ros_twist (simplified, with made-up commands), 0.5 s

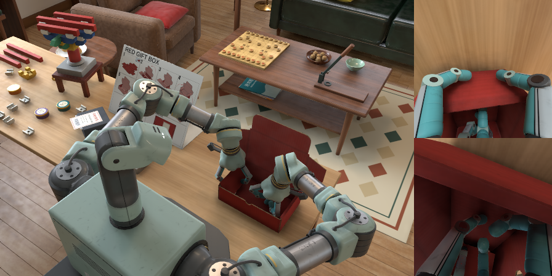R 542 -56 758, 10 25 -96, -98 18 -6, 9, tips 0 0 146, 16 10 108, -16 10 109. L 554 87 774, 14 -6 -99, 85 52 9, 50, tips 0 35 141, 28 -16 141, -28 -17 140. Base. Camera -249 -412 1806, 59 46 -67, 62 -79 0

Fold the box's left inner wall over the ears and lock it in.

right_twist: {linear: {x: 0.000, y: 0.000, z: 0.000}, angular: {x: 0.00, y: 0.00, z: 0.00}}
right_gripper: {position: 0.017}
right_thumb: {thumb_x: 0.000, thumb_y: 0.003, thumb_z: 0.001}
right_index: {index_x: 0.000, index_y: 0.000, index_z: 0.000}
right_middle: {middle_x: 0.000, middle_y: 0.000, middle_z: 0.000}
left_twist: {linear: {x: 0.001, y: 0.008, z: -0.002}, angular: {x: 0.02, y: 0.00, z: 0.00}}
left_gripper: {position: 0.047}
left_thumb: {thumb_x: 0.000, thumb_y: -0.004, thumb_z: -0.003}
left_index: {index_x: -0.002, index_y: 0.000, index_z: -0.003}
left_middle: {middle_x: 0.001, middle_y: 0.001, middle_z: -0.003}
cmd_vel: {linear: {x: 0.000, y: 0.000}, angular: {z: 0.000}}
